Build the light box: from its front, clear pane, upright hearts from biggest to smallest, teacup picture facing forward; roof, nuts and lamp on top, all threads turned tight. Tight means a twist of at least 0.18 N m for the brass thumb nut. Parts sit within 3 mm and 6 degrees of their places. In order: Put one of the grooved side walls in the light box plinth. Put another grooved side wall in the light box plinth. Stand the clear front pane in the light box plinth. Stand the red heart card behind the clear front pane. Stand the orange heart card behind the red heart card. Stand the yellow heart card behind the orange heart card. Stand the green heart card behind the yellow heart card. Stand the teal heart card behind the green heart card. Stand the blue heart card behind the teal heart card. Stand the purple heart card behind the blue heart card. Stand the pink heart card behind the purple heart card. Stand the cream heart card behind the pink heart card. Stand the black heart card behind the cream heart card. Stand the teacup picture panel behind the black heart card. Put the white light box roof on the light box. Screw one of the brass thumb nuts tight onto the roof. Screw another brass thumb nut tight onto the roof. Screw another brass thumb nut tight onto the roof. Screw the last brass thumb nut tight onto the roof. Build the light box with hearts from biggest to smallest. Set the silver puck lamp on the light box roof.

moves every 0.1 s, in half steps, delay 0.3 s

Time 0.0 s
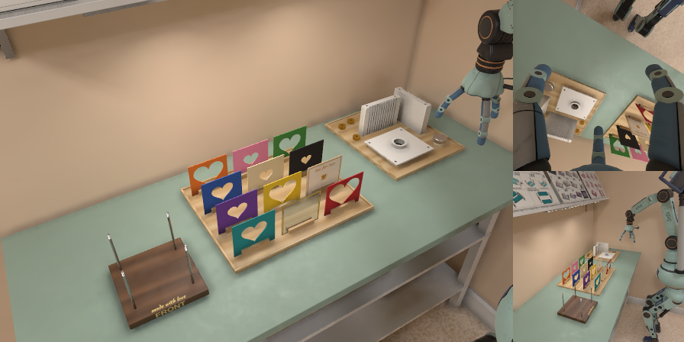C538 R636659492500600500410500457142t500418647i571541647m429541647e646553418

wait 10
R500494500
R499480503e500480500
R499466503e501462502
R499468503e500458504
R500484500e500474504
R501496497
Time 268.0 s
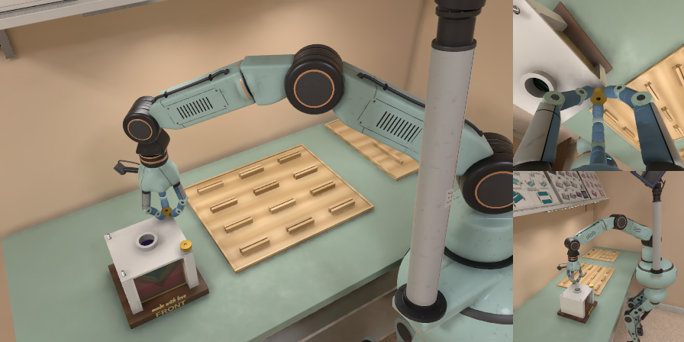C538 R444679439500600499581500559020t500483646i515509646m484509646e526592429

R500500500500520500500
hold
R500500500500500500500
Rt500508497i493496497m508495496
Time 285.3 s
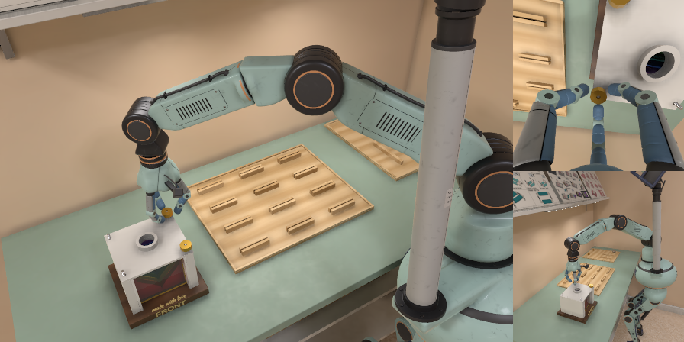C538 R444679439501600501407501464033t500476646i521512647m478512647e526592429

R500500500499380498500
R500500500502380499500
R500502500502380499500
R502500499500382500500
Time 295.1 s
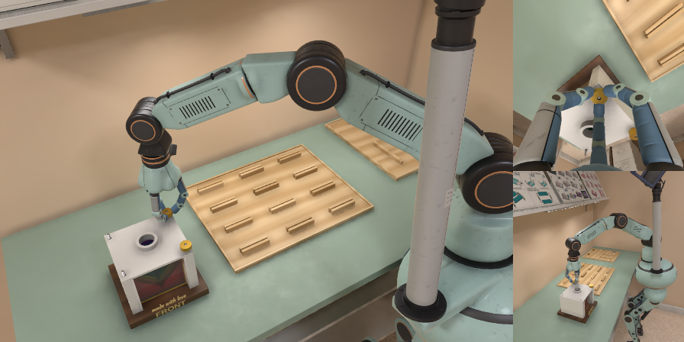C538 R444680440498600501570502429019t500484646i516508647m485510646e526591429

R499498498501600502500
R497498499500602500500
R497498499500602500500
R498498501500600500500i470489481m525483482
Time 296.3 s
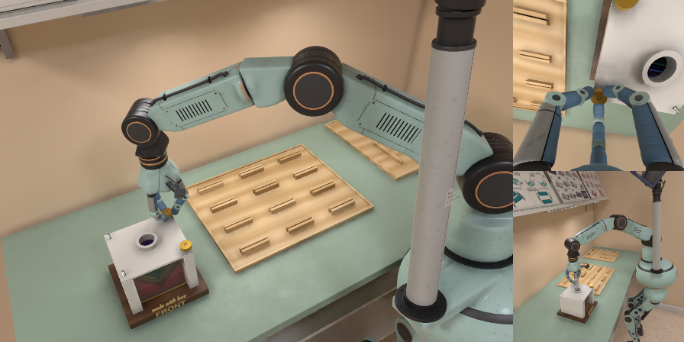C538 R444680439502600501400502491018t500484646i515508646m485509646e525593429

R499498503498570501500
R501498504500554500500
R501498502503550501500i470490481
R501498502500548500500
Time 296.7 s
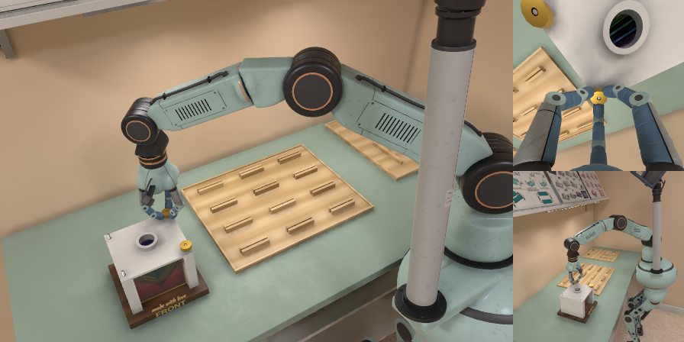C538 R444680439502600499420502560018t500484646i515508646m485509646e525594429

R501498502500550500500
R501498502500550500500
R501498502500548500500i469492481m524480481
R501498504500544500500
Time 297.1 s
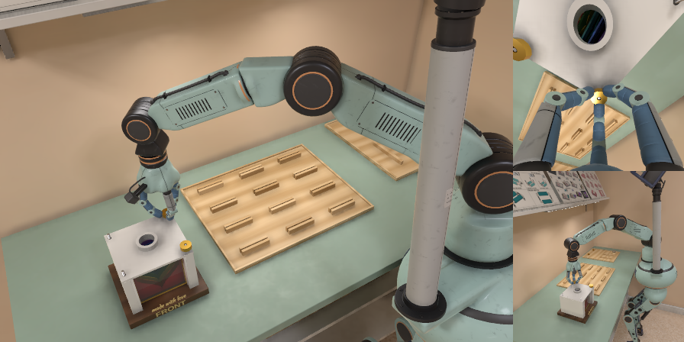C538 R444680439502600498453502588018t500484646i516507646m485510646e525593430

R501498502500530500500i467493481m523478481
R501498502500520500500
R501498502500518500500i467494480
R501498502500518500500
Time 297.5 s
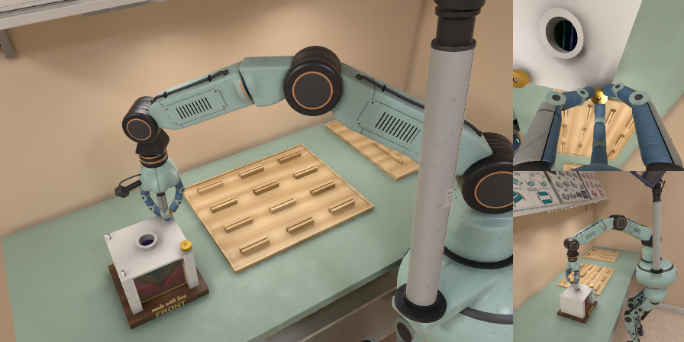C538 R444680439502600498482502598018t500484646i516506646m486511646e525593430

R503498501500518500500i467495480m523477481
R503498501500518500500
R500498500500518500500i466496480m522476480
R500500500500496500500
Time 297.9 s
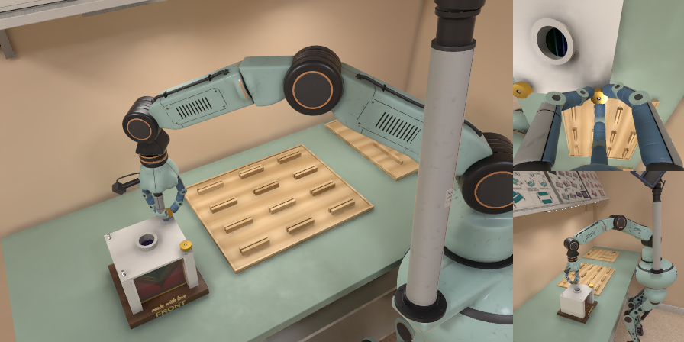C538 R444680439501600498497502600018t500484646i516506646m486511646e525593430

hold
Rt501520489i466497480m522476480
hold
hold
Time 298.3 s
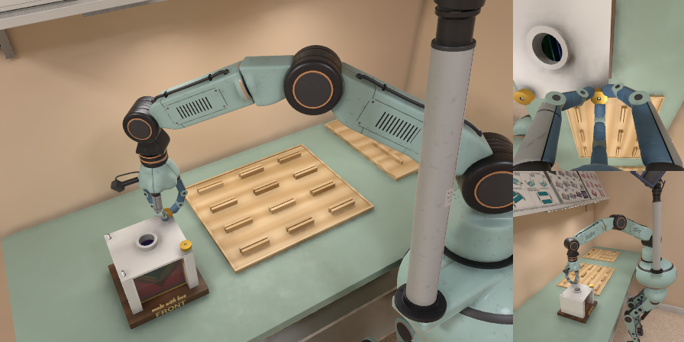C538 R444680439501600498502502600018t500484646i516506646m486511646e525593430

R503498501t500513494i476496488m517485489
Rt500503499i494499498m504496498
R503496501t500498500i501501500m499501500
R503492501t500497500i503502500m497501500
R503472501500500500500t500494500i505505500m494502500
R504450505500498500500t500491500i506507499m492503500
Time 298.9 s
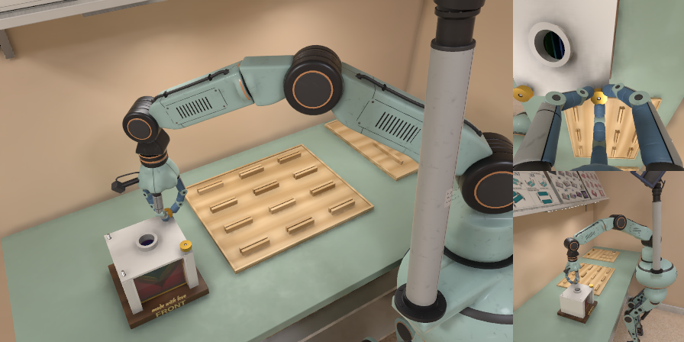C538 R444680439501600498500502600021t500483647i517506647m485512646e525593430

R518444519500494500500t500493500i505506499m495502500
R535452538500486500500i502503500m497500500
R554466559500476500500
R568482573500470500500
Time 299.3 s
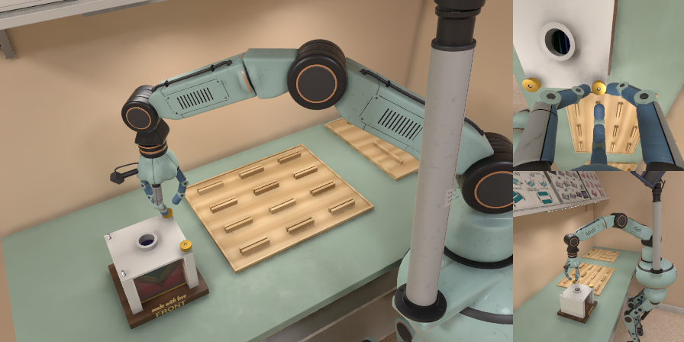C538 R445671441501600498498502600036t500474647i523512646m478514646e528588430

R575496581500466500500
R575506581502462499500
R572512580501458497500
R572516578501458497500
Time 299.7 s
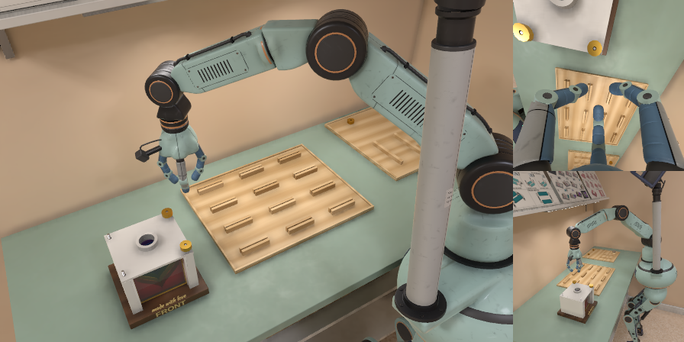C538 R459667455501600498477502597037t500474646i523513647m477513646e538577437

R572520578500456500500
R572520578500454500500
R574522579502452499500
R572522578502452499500
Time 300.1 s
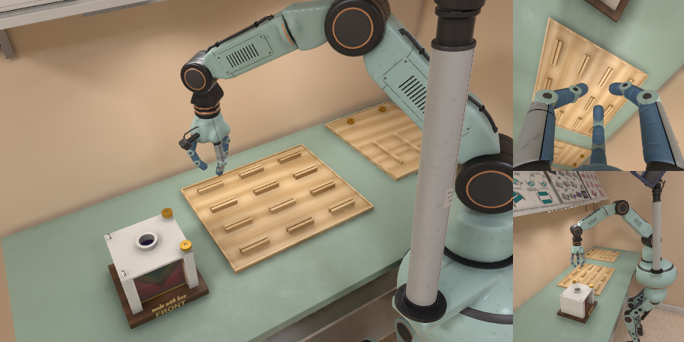C538 R475670473501600498447502585037t500474646i523513647m477513646e547571445

R573524577502450499500
R573524577502448499500
R571522576500448500500
R572522578500448500500
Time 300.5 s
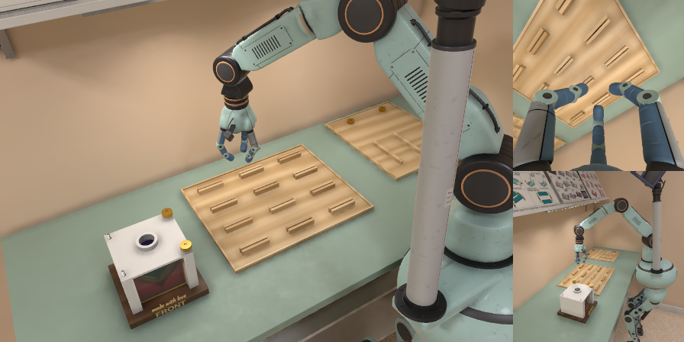C538 R489674488501600499423501564037t500474646i523513647m477513646e552569450

R572524578502448499500
R573524577502446499500
R573522577501446497500
R574522579500446500500
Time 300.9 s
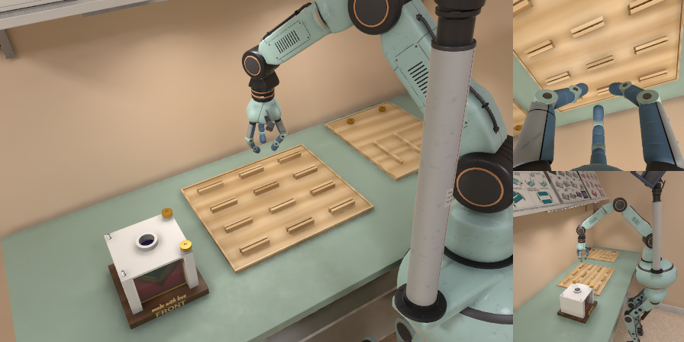C538 R505679504501600500405501530037t500474646i523513647m477513646e559569458

R574524579500446500500
R574524579502446499500
R572524578502448499500
R571526576500448500500
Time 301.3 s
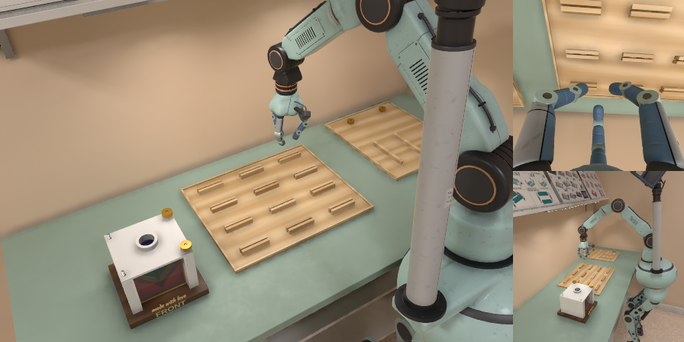C538 R521684521500600500400500491037t500474646i523513647m477513646e564571466

R573524577500448500500
R573524577502452499500
R572526578502454499500
R572526578502454499500
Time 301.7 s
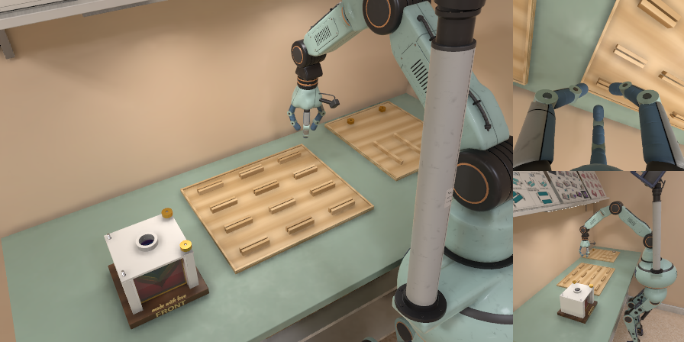C538 R536690538500600500412500453037t500474646i523513647m477513646e570577476

R573526577502454499500
R573526577502456499500
R573526575500460500500
R571526576500462500500
